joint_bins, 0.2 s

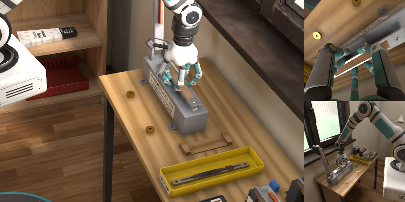R joints 16 40 100 1 40 -3, 586 -148 104, 0 1 -100, 97 -25 0, 51, tips 0 -30 144, 29 -14 144, 19 29 145, -19 29 145, -28 -15 144. Torso joints 679. Base. Camera -294 -1063 1051, 50 59 -63, 80 -60 7

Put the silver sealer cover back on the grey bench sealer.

128 129 128 128 126 128 58 128 128 128 128 128 128 128 128 128 128 128 128 128 128 128 128 128 128 128
